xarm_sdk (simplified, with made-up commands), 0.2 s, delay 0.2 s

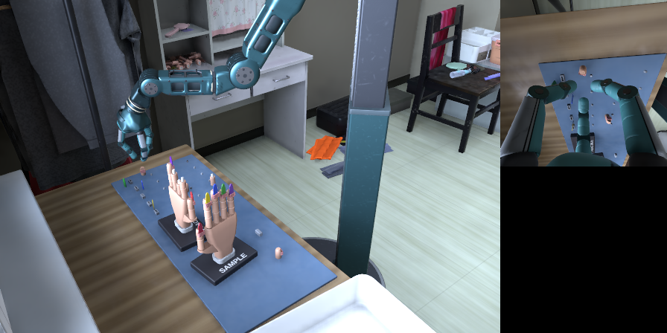R 559 173 92, -1 0 -100, -98 -21 1, 27, tips 0 -22 153, 19 11 152, -18 11 152. Base. Camera -41 1267 783, 19 -82 -53, -98 -20 -4
arm.set_servo_cartesian([559.4, 173.1, 91.6, 179.5, 0.2, -78.1])
arm.set_gripper_position(154)
arm.move_thumb(0.0, -21.6, 152.8)
arm.move_index(19.2, 11.1, 152.4)
arm.move_middle(-18.4, 10.6, 152.4)
base.move(0.0, 0.0, 0.0)

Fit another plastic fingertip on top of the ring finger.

arm.set_servo_cartesian([567.8, 164.3, 65.7, 179.9, 0.0, -78.3])
arm.set_gripper_position(155)
arm.move_index(19.0, 11.1, 152.4)
arm.move_middle(-18.6, 10.4, 151.9)
base.move(-0.1, 0.0, 0.0)
